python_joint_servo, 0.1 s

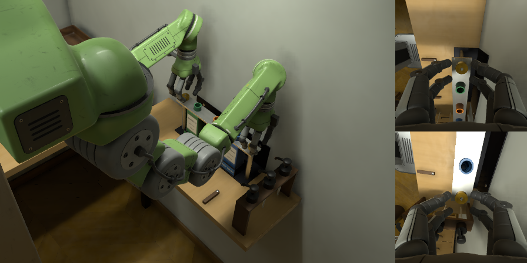R joints -8 29 13 68 126 140 125, 598 -126 173, 0 0 -100, 99 16 0, 35, tips 18 -26 147, 18 26 146, -18 25 146, -18 -25 147. L joints -2 17 39 48 132 131 -45, 597 178 173, 0 0 -100, 100 1 0, 36, tips 19 26 146, 18 -26 147, -18 -26 146, -18 25 147. Torso joints 844. Base. Camera -161 -617 1089, 51 49 -71, 73 -69 5
right.servo_j([-0.136, 0.498, 0.223, 1.184, 2.204, 2.438, 2.177])
right.gripper.move(0.035)
right.move_thumb(0.018, -0.026, 0.147)
right.move_index(0.018, 0.026, 0.146)
right.move_middle(-0.018, 0.025, 0.146)
right.move_ring(-0.018, -0.025, 0.147)
left.servo_j([-0.037, 0.296, 0.681, 0.846, 2.312, 2.288, -0.782])
left.gripper.move(0.036)
left.move_thumb(0.019, 0.026, 0.146)
left.move_index(0.018, -0.026, 0.147)
left.move_middle(-0.018, -0.026, 0.146)
left.move_ring(-0.018, 0.025, 0.147)
torso.move(0.844)
base.move(0.000, 0.000, 0.000)

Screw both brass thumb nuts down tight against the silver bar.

right.servo_j([-0.125, 0.508, 0.251, 1.126, 2.233, 2.402, 1.787])
right.move_ring(-0.018, -0.026, 0.146)
left.servo_j([-0.041, 0.334, 0.602, 0.900, 2.293, 2.311, -0.320])
left.move_thumb(0.018, 0.026, 0.147)
left.move_index(0.018, -0.027, 0.147)
left.move_middle(-0.018, -0.025, 0.146)
